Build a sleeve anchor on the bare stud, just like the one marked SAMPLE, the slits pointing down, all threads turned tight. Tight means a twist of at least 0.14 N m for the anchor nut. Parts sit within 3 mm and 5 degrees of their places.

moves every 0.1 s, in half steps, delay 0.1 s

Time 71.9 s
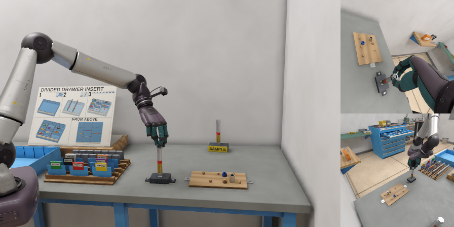C513 R487583501501600501548500412012t515533624i524561626m506558625r490543556l478542551e397497488

Rt500495500i499505500m500505500
Rt501494500i500507500m500508500r500499502l500500502
Rr500498506l500499503
Rt501498500i500502499r500499505l501497504
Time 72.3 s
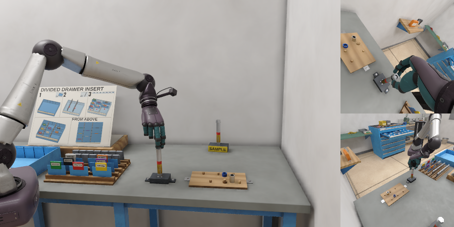C513 R487584501501600500525500403022t514528624i523566626m506564625r490542556l478542551e401501492

R498498498500500500500r500499503l501498505
R498498498500494500500i500499500r500500502l500500503
R498498498500478500500m501500500r500500502l500500503
R498498498500450500500
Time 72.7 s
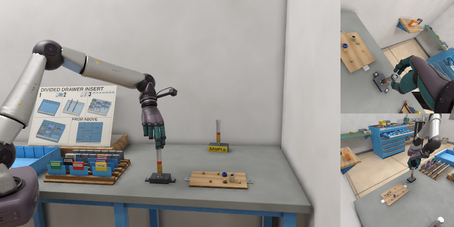C513 R487584501500600500526500403027t515526624i523568625m506568625r490541562l478539557e401501492

R496498497500414500500r500500502l501499502
R494498497500388500500r500500502
R494496497500372500500r500500502
R496496497500366500500r500500502
